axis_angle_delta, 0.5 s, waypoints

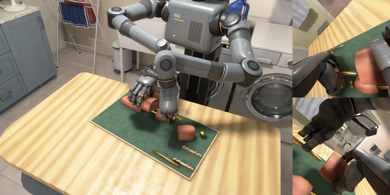R 591 83 107, 42 0 -91, 91 1 42, 76, tips 17 3 124, 28 95 125, 6 95 124, -17 92 121. L 576 209 99, -45 1 -89, -77 -50 39, 0, tips 16 -36 107, 25 -54 109, 6 -45 64, -14 -42 56. Camera 1146 548 698, -61 -49 -62, -63 78 0

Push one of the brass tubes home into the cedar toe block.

right position: 0.0 0.0 0.0; rotation: -0.20 -0.05 0.98 0.1; gripper: 6.1; thumb: 0.1 2.5 -0.1; index: -0.1 -1.3 0.1; middle: 0.0 -0.7 0.0; ring: 0.0 -0.4 0.0
left position: -0.1 -0.8 0.0; rotation: 0.40 0.03 0.92 2.0; gripper: 0.0; thumb: 0.3 -1.0 -0.4; index: -0.1 1.2 -0.8; middle: 0.0 0.0 0.0; ring: 0.0 0.0 0.0
